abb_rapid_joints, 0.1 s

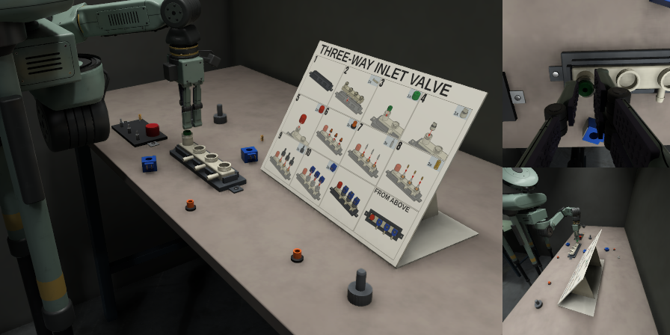R joints -88 102 65 136 64 98 -51, 509 85 944, 0 0 -100, -4 -100 0, 16. Torso joints 618. Base. Camera -29 -991 1391, 49 75 -44, 83 -56 -2
MoveAbsJ [-87.9,101.9,65.0,136.2,63.6,98.0,-50.5], vmax, fine, tool0;
g_MoveTo 15.9;
Set_torso [617.7];
Set_base [0.0,0.0,0.0];

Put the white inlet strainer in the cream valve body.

MoveAbsJ [-81.5,104.0,67.5,130.3,64.7,97.4,-50.5], vmax, fine, tool0;
g_MoveTo 16.1;
